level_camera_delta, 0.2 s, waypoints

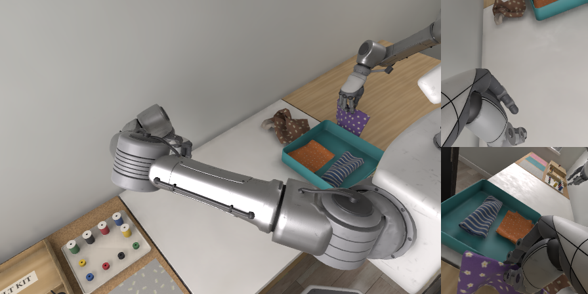R 488 844 1050, 10 99 -3, -78 6 -62, 0, tips 16 35 133, 25 50 134, 5 50 135, -11 51 131. L -176 826 745, -10 94 -34, -49 -34 -80, 14, tips 15 -29 134, 16 -72 136, 7 -47 80, -11 -44 71. Base. Camera 1783, -4 70 71, 100 5 0

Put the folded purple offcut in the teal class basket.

R488507490502500497500t501518494i497490495m500494497r500501500 L500500500500500500499t500501500i500500500m500500500r500500500 B500500500
